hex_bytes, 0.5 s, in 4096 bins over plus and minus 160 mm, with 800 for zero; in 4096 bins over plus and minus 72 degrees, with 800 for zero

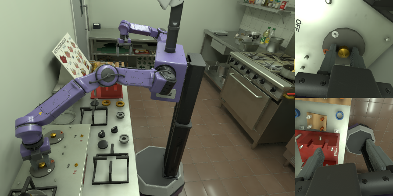R -142 523 1409, 0 100 0, 91 0 42, 94. L -382 688 481, -1 100 0, -88 -1 -47, 33. Base. Camera 771, 5 55 83, 100 -9 0

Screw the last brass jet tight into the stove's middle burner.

80080080080080080000080380080180180075DA4C800800800
